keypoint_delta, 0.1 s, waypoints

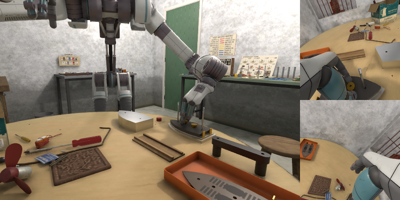R -310 -132 563, 0 100 0, 25 0 -97, 119, tips 21 -14 152, 30 130 154, 6 130 155. L 154 239 718, -21 96 16, 54 -2 84, 13, tips 22 -34 152, 23 -81 154, 9 -55 82. Base. Camera 291, 0 21 98, 100 0 0

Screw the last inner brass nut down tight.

R500499500500501500500501500i500500500m500500500 L505500515479501483501499465t500501501i500499500m499501511 B500500500
